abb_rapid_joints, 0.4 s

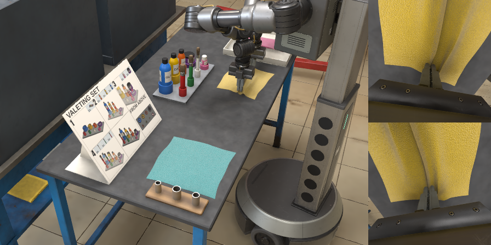R joints 82 7 -126 117 -59 -23 94, 341 -101 14, 0 1 -100, 98 20 0, 2. L joints 77 5 -122 121 -67 -28 126, 302 93 14, 0 0 -100, -98 -20 0, 2. Torso joints 800. Base. Camera -452 1651 1110, 45 -66 -60, -82 -57 0
T_ROB_R: MoveAbsJ [82.1,7.0,-125.9,116.8,-58.9,-22.9,94.2], vmax, fine, tool0;
T_ROB_R: g_MoveTo 2.3;
T_ROB_L: MoveAbsJ [77.2,4.9,-122.3,121.5,-67.3,-28.0,126.2], vmax, fine, tool0;
T_ROB_L: g_MoveTo 2.4;
Set_torso [799.8];
Set_base [0.0,0.0,0.0];

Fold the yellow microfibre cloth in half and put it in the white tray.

T_ROB_R: MoveAbsJ [84.4,6.8,-124.8,119.6,-60.8,-21.7,97.3], vmax, fine, tool0;
T_ROB_R: g_MoveTo 0.0;
T_ROB_L: MoveAbsJ [79.6,4.6,-121.0,124.5,-68.8,-26.3,128.9], vmax, fine, tool0;
T_ROB_L: g_MoveTo 0.0;
